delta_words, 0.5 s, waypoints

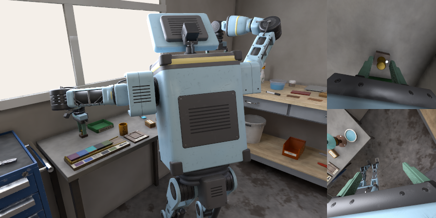R 333 169 1348, 0 100 0, 97 0 26, 110. L -516 548 1157, 0 100 0, -71 0 70, 44. Base. Camera 584, -1 34 94, 100 3 0

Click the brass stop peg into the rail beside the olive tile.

R right 0 L right 0 tipaway 0 close 35 B500500500
